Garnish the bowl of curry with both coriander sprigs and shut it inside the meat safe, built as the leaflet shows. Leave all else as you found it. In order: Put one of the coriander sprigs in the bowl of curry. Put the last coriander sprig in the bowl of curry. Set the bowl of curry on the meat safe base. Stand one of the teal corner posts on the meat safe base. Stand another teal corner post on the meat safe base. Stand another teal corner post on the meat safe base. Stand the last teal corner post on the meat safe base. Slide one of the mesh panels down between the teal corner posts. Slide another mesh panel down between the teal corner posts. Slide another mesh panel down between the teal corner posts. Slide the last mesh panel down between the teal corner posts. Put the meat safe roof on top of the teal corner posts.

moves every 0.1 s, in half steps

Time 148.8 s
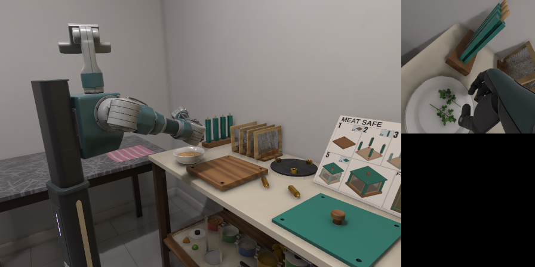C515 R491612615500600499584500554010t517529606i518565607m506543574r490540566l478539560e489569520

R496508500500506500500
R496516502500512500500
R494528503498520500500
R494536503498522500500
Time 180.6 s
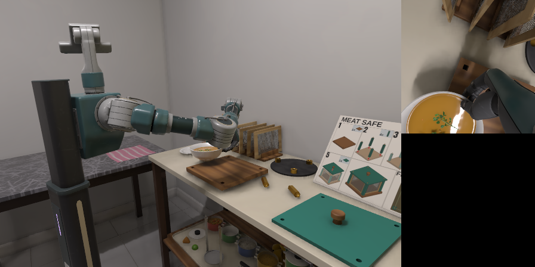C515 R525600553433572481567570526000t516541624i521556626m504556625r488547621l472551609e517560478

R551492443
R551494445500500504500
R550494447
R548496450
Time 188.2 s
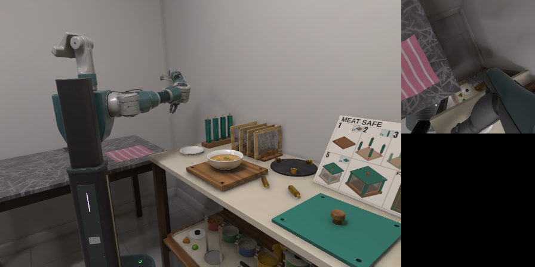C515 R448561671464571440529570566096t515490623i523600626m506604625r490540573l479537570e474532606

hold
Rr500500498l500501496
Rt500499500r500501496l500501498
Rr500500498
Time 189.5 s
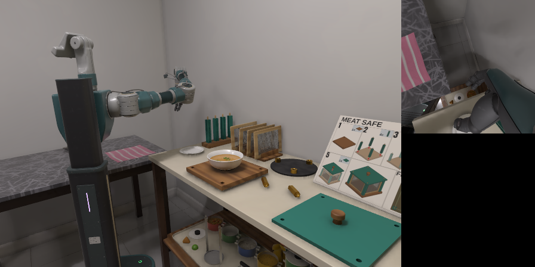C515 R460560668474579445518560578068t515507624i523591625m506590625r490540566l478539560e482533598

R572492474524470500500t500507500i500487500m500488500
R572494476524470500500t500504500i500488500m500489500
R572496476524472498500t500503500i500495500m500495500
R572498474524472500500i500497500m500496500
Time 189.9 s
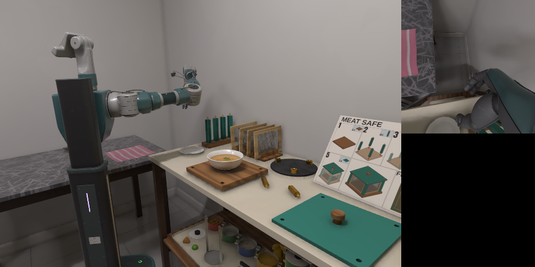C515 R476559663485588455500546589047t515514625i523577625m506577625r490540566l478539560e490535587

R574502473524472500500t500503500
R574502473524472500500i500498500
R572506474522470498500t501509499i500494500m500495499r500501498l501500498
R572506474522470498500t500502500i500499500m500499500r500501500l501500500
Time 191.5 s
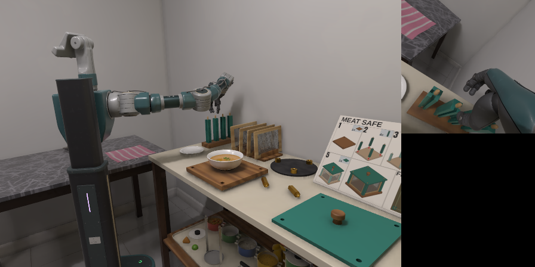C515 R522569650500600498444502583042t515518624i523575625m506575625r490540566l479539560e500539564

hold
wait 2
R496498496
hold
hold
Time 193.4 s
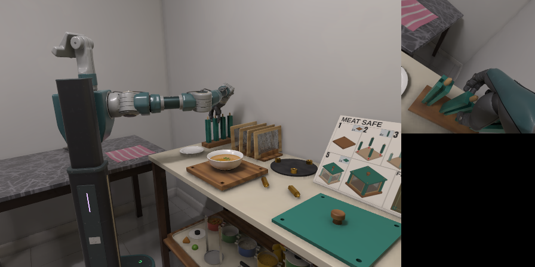C515 R523584650500600499445501583041t515519624i523575625m506575625r490540566l479539560e501540560

Rt500505500m500496500
Rt500505500i500495500m500496500
Rt500504500i500495500m500496500
Rt500504500i500495500m500496500
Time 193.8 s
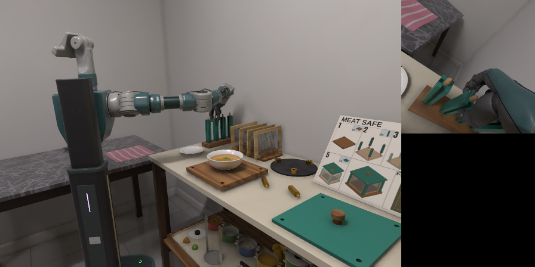C515 R523584650500600499445501583029t515525624i523568625m506570625r490540566l479539560e501540560

Rt500504500i500495500m500496500
Rt500504500i500495500m500496500
Rt500499500i501500500m500496500
Ri500501500m500495500
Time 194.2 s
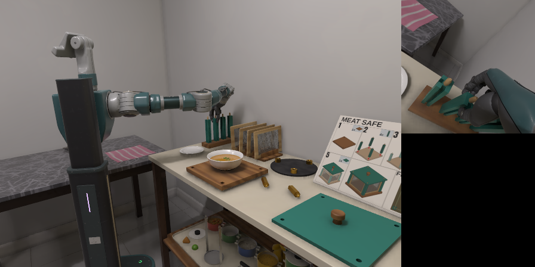C515 R523584650500600499445501583023t515527625i524565626m506565625r490540566l479539560e501540560

Rt500506498i500497499m500499499r500500499
Rt501514497i499493499m500498499r500500497l500500498
Rt502520494i499490497m500495497
Rt502518495m500493497r500500497l501500497
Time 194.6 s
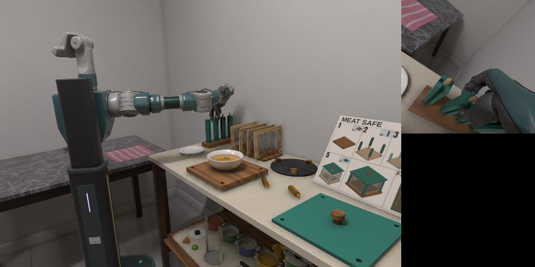C515 R523584650500600499445501583021t515529624i524564626m506565625r490540564l479539558e501540560

R496496496i498490497r500500497
R498482496l501501497
R498464496r500500497
R498446496t502514496i499491497m500494498r500500497l500500498
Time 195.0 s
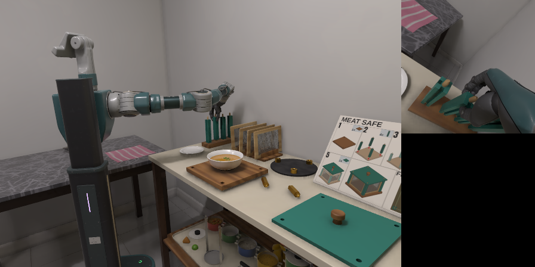C515 R523581650500600499444501583020t515529624i523564626m506564625r490540561l479540555e501540560

R497440490500504498500t502512497i499492498m500495499l500500498
R502452472500514498500t502514496i499491497m500494498r500501497l500500498
R504470449500526500500t502516495l500501498
R506480435502534500500t502517495i499490497m499493497l500501498
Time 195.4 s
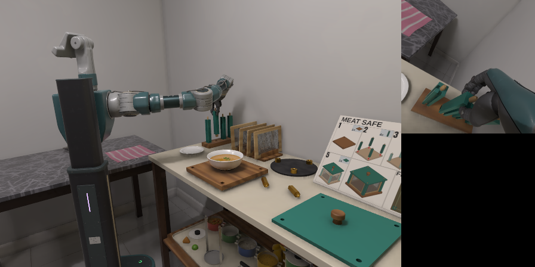C515 R523571645501600498453502588020t515529624i524564625m507564625r491541558l479540553e502537553

R506484429502536500500r499501498
R506486429500536500500l500501499
R506488429500538500500
R506490429500538500500r500502499
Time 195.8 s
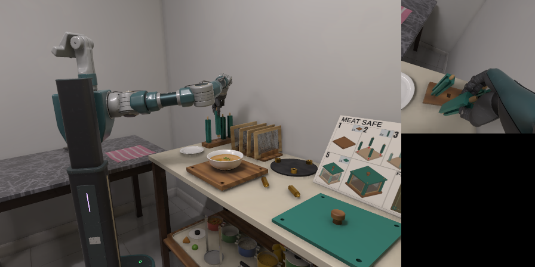C515 R525569630501600499478501598020t515529624i524564625m506564625r490542556l478541551e502529532

R508490429500538502500e483476419
R508492431500536502500
R508494431500536500500
R506496429500538498500t502514496i498491497m500495498
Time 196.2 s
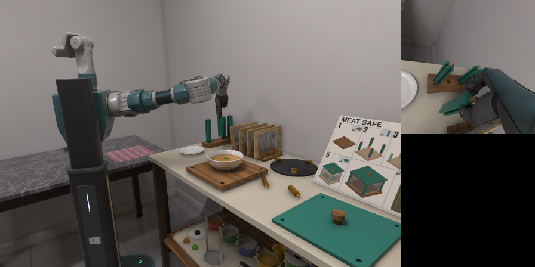C515 R527567615500600499505501600020t515529624i524564625m506564625r490543556l478542551e498523516

R506496429500538498500t502511497i498492498m500496498
R506498431500538500500t502513497m500495498
R508502433500536500500t502515496i499491497m500494498
R508502433500536500500i499490497
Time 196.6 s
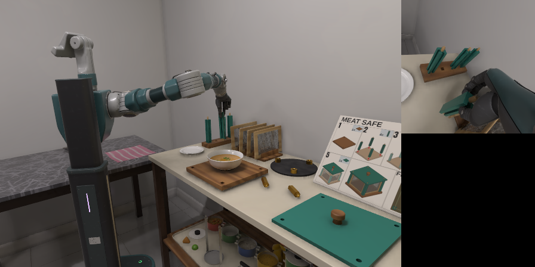C515 R529567601501600499533501594020t515529624i523564626m506564625r490543556l478542551e490516502

R508502431500538500500t501512497i499492498m500496499
R506504431500538500500
R506506433500538500500
R508508433500538500500t502512497
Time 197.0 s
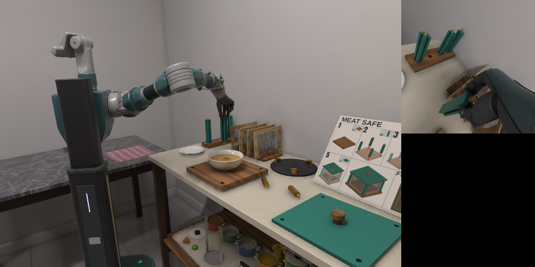C515 R531568586501600499558500582020t515529624i524564626m506565625r490543556l478542551e481509492

R508510433498536500500
R506510435498536500500
R507510439500534500500e471498470
R506514449500528500500e487540465
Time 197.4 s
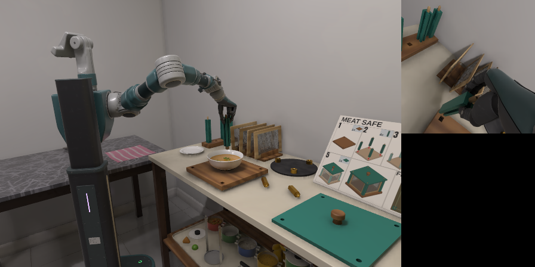C515 R533570572501600499577500564021t515529624i524564626m506565625r490543556l478542551e473505486

R503518464500520500500e501572466
R500524482e509558483
R498528496498504500500e510530497
R496520504e508510503
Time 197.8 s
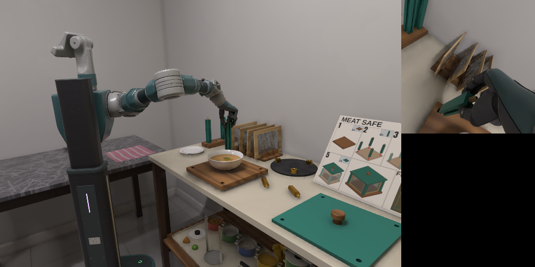C515 R534575567500600499583500556021t515529624i524564626m506565625r490543556l478542551e473515481

R496506504500500500500e504504502
hold
R498498500
hold
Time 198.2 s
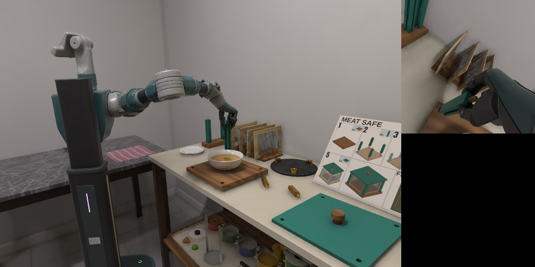C515 R533576567500600499583500556021t515529624i524564626m506565625r490543556l478542551e473516481

hold
R498498504
R499500506
hold
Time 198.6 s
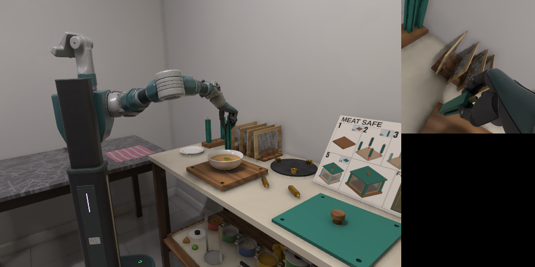C515 R534576567500600499583500556021t515529624i524564626m506565625r490543556l478542551e474516481

hold
R498498502
hold
R498500502
R498504500502498500500
R498508500502498502500
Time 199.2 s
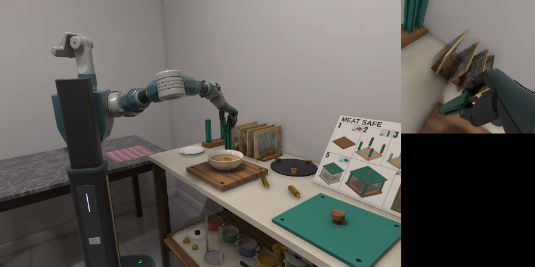C515 R534577567500600500582500557021t515529624i524564626m506565625r490543556l478542551e474516481

R496510500
R496512502500498500500
R496516504
R498518502
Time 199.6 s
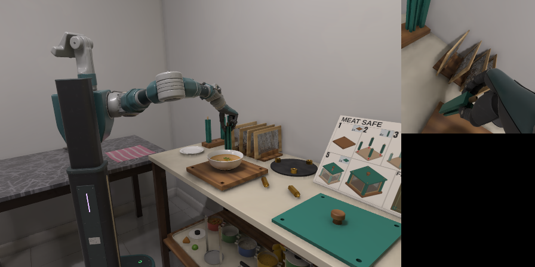C515 R534580567500600500582500558021t515529624i524564626m506565625r490543556l478542551e474517481

R498520502
R498516502
hold
hold
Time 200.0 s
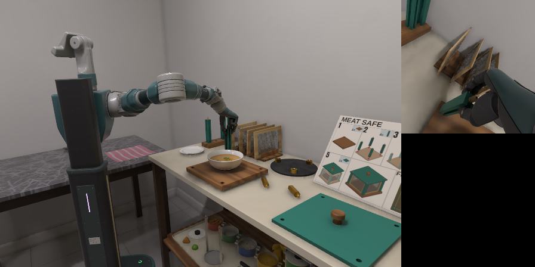C515 R534583567499600500582500558021t515529624i524564626m506565625r490543556l478542551e474518481

hold
Rt501506499i500495499m500497499
Rt500501500i500499500m500499500
R498496502t500499500i500501500m500501500
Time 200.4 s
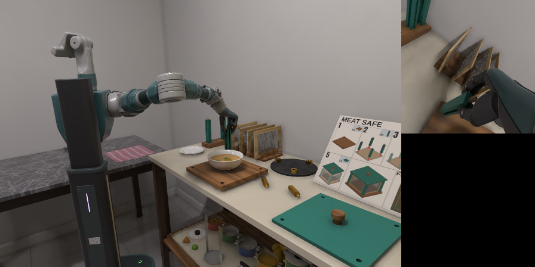C515 R534583567500600500582500558022t515528625i524564626m506565625r490543556l478542551e474518481

R498492502t500499500i499502500m500502500
R496480500t500498500i500503500m500503500
R496464502t500498500i500503500m500503500
R496440504t500493500i500508500m500508500r500499502l500499502
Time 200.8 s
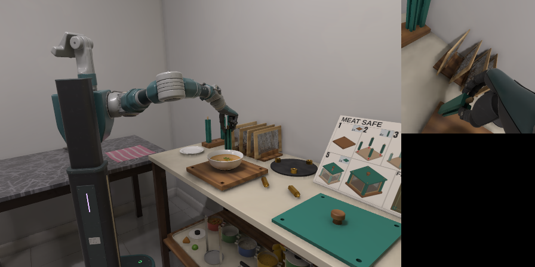C515 R533579567500600500582500558027t515526625i524567626m506568625r490543556l478542551e474517481

R499424512500496498500t500492500i500508500m500508500r500498506l500499503
R501430534500486496500t500494500r500498504l501497504
R503448558497476492500i500503499r500497504l501499505
R506468574497468490500r500498504l500500503
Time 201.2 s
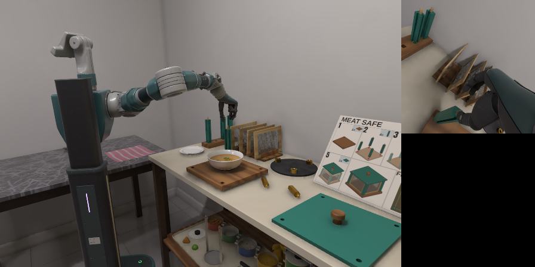C515 R534565574502600500576498565042t515519625i524575626m506575625r490541561l479539555e476513484

R507480580497466488500l500500503
R505484582499466488500e546518548
R505486582499466488500r500500502l500500502e547524550
R505490580499464488500
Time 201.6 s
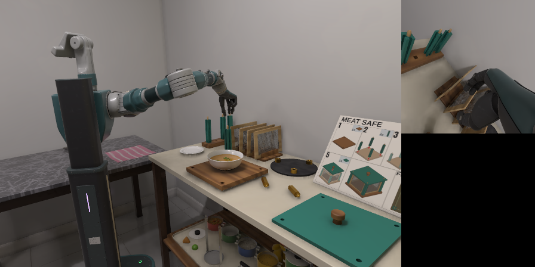C515 R537562590510599500557494582042t515518625i524576625m506576625r490539564l478539558e485516494

R505492580499464488500r500501501
R505492580499466488500r500501501l501500501
R507494578499466486500
R507496578499466486500
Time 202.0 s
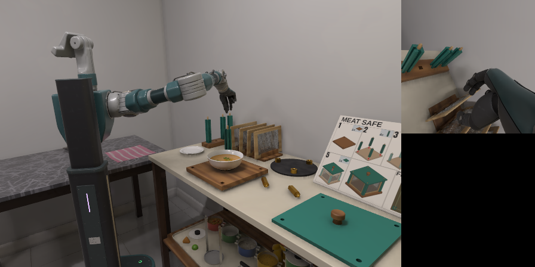C515 R539560607519598502533492594042t515518625i524576625m506576625r490540566l479539560e493520506

R507498578499466488500
R505500578497466488500
R505500578499466488500
R505500578499466488500
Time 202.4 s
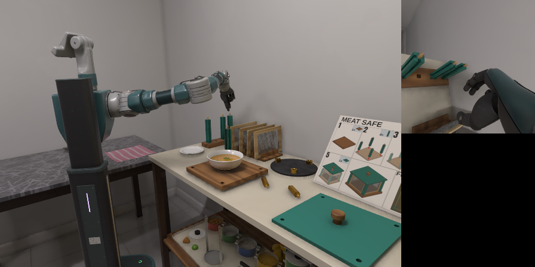C515 R541560624526596506508492599042t515518625i524576625m506576625r490540566l479539560e500525521

R507502576499466488500
R507504576499466488500
R507506576499466488500
R507508578499464486500
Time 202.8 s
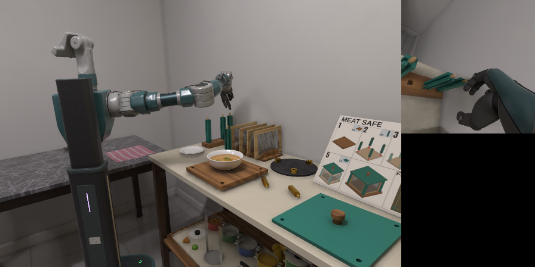C515 R543561641531594512482493598042t515518625i524576625m506576625r490540566l479539560e503531538

R507508576499464486500
R509510576497466486500
R508514574497468488500
R506514568499468488500
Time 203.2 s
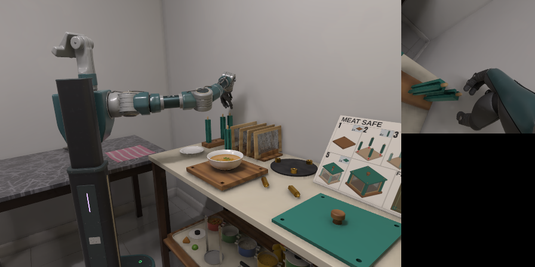C515 R546564657535592518458498591042t515518625i524576625m506576625r490540566l479539560e501539560

R503514556499472490500
R501518534499482492500
R499522516500492496500
R500516502
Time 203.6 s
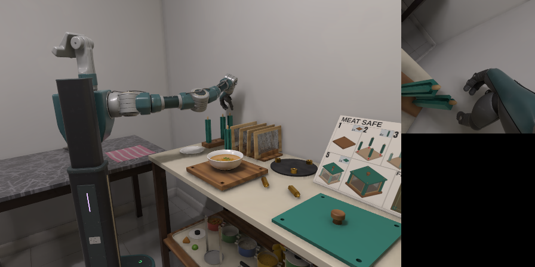C515 R547568667536590523445501583042t515518625i524576625m506576625r490540566l479539560e497540573

hold
hold
hold
hold
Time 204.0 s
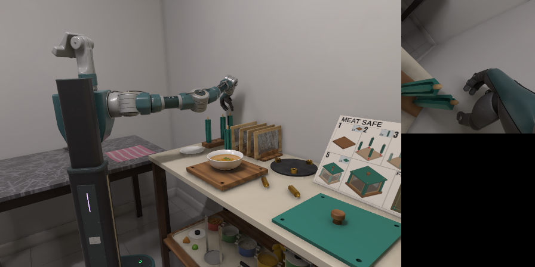C515 R547569667536590523445501584042t515518625i524576625m506576625r490540566l479539560e497541574

hold
R495496492
R495496490
hold
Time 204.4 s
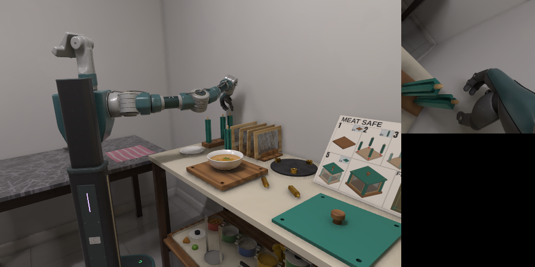C515 R547569666536590523445501584042t515518625i524576625m506576625r490540566l479539560e497541573

hold
R496498498
hold
R498506496
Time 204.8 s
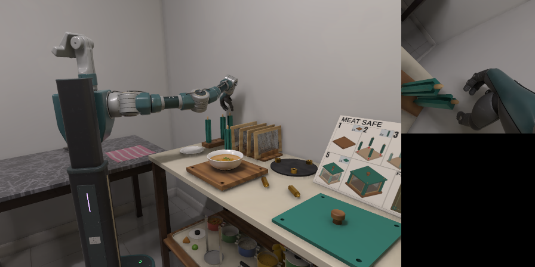C515 R547569666536590523445501584042t515518625i524576625m506576625r490540566l479539560e497541573

R498522496500498498500
R500540496
R500554496
R498556496
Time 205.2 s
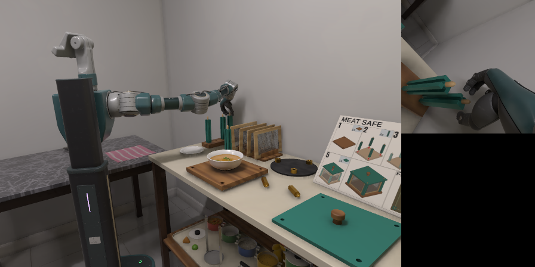C515 R547578666537590523444501583042t515518625i524576625m506576625r490540566l479539560e498543571

R498546496
R498528496
R498512496
hold
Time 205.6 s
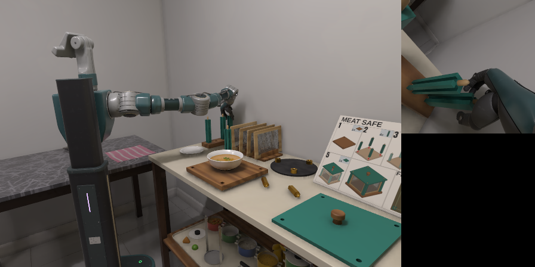C515 R547584666537590523444501583042t515518625i524576625m506576625r490540566l479539560e498545570

hold
hold
Rt500506500i500496500m500495500
hold
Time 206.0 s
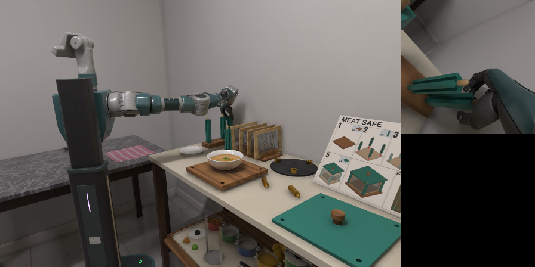C515 R547584666537590523444501583038t515521625i524574625m506573625r490540566l479539560e498545570

Ri500496500m500495500
Rt500505500i500496500m500495500
Rt500504500i500496500m500495500
Rt500505500i500496500m500495500
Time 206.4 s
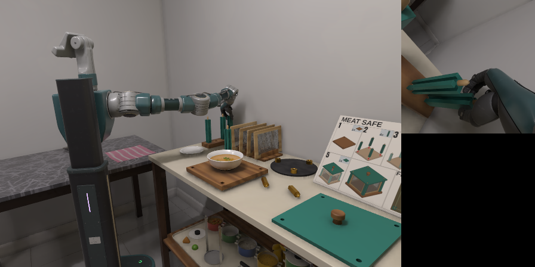C515 R547584666537590523444501583026t515527625i524569625m506567625r490540566l479539560e498545570

Rt500505500i500496500m500495500
Rt500502500i500496501m500499500
Rt500500499i500496500
R496498496t500505499i500499500m500497499
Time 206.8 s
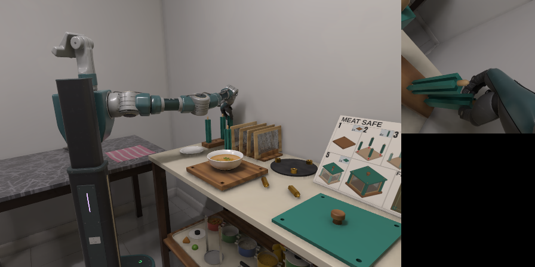C515 R547584666537590523444501583024t515527625i524566626m506566626r490540566l479539560e498545570

Rt501512497i499497499m500494498r500500498l500500498
Rt502519495i499495498m500491497r500500497
R498488496t502519494i499493497m500491496l500500497
R498472496i499492497m499490496r500500497
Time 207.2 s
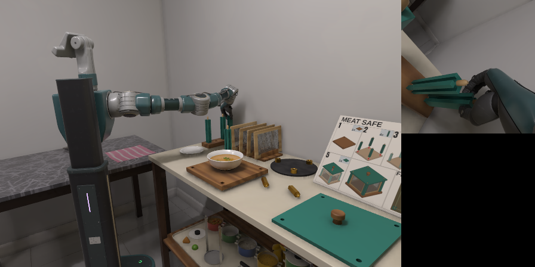C515 R547583666537590523444501583021t516530624i524566625m507565625r490540563l479540557e498545570

R497456492t501517495r500500497l501500498
R497442486l501501498
R501434466i499492498r500500497l501501498
R509430441
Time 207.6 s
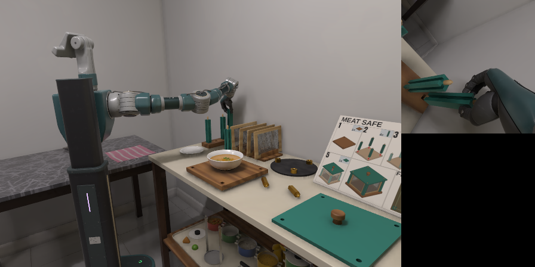C515 R548571662537590523444501583021t516530624i523566625m506565625r491540560l479540555e499542568

R515430422r500500497l500500498
R515428416
R515428414t500517495r499501498l500500498
R515430414
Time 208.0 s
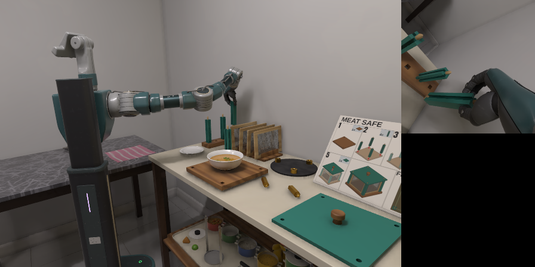C515 R552556644537590523444501583021t515530624i523566625m506565625r490540558l479540553e502537556

R515430414
R514432412r500501499l500501499
R516436408
R518442406e504496474
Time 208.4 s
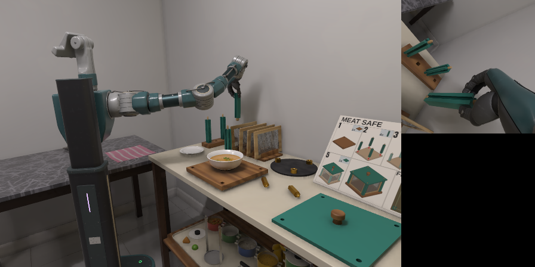C515 R556542626537590523444501583021t515530624i523566625m506565625r490541557l478541552e503534546

R517454402r500502499l500501499e501500470
R519468398500500500500
R521482392
R520492390
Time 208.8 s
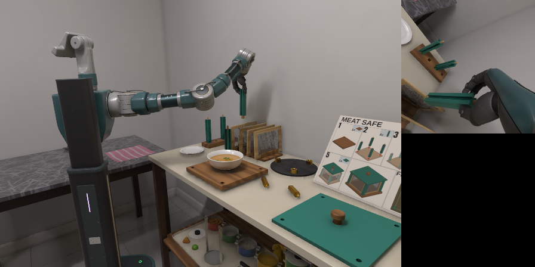C515 R560536605537590524444501583021t515530624i523566625m506565625r490543556l478542551e503533536

R520498390
R521500392
R519500394
R519500394
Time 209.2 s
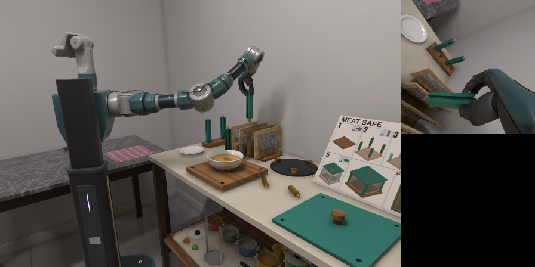C515 R565536582537590524444501583021t515530624i523566625m506565625r490543556l478542551e501533524

R519502392
R517506392
R507516395
R495532402
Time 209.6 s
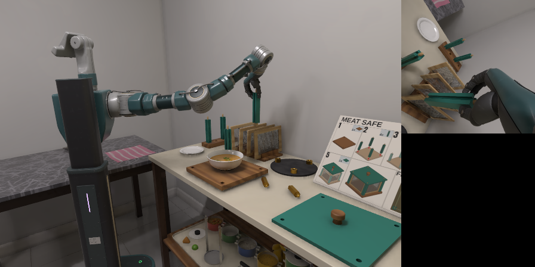C515 R568539559537590524444501583021t515530624i523566625m506565625r490543556l478542551e499532516

R488548409
R486560415
R487568419
R489572421e471528448
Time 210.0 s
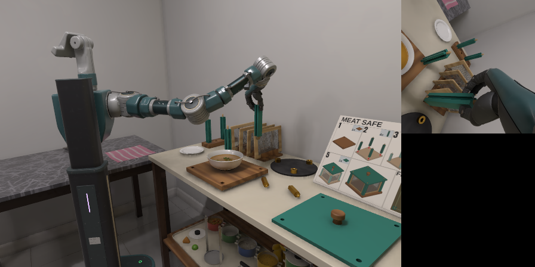C515 R566552541537590524444501583021t515530624i523566625m506565625r490543556l478542551e494542504

R489572421e472518450
R489572421
R488570429
R491568439
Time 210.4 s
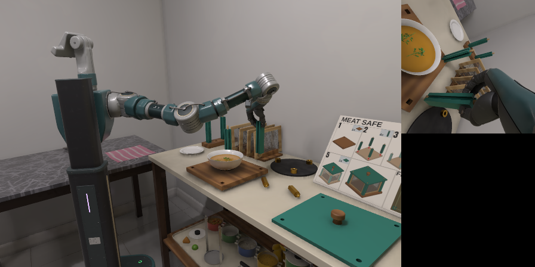C515 R565568524537590524444501583021t515530624i523566625m506565625r490543556l478542551e488548494

R492558457498498498500
R494546480
R496528498
hold
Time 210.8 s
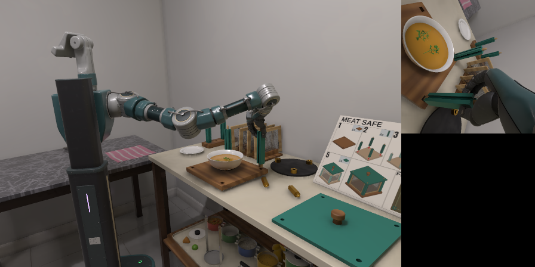C515 R564576520537590524443502582021t515530624i523566625m506565625r490543556l478542551e486553492

R496500502
hold
hold
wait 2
R497498506
